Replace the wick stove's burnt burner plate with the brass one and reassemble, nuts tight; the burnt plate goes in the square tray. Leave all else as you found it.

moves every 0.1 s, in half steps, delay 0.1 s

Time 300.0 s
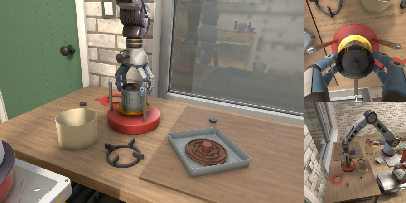C522 R486565437500600499414500550081t518451647i518548647m482548647r482452646e461434376

R500502500
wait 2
R500502500498500501500t500507500i500489500m500490500r500512500
Rt499500500i500500501m500500501r500500501
Rt500499500i500501500m500501500r500499500
hold
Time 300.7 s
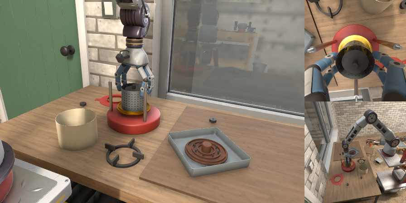C522 R486565437499600498414500550083t518450647i518549647m482549647r482450647e461435376

Rt500499500i500501500m500501500r500499500
Rt500499500
Rt500495500i500505500m500505500r500495500
Rt500492500i500507500m500508500r500493500
Rt500494500m500507500
hold
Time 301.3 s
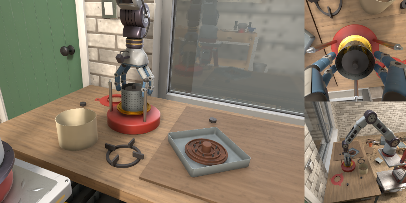C522 R486566437499600498414500550096t518443647i518555647m482556647r482444647e461435376

hold
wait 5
R500480500
R500458500
R500426500
R499406498
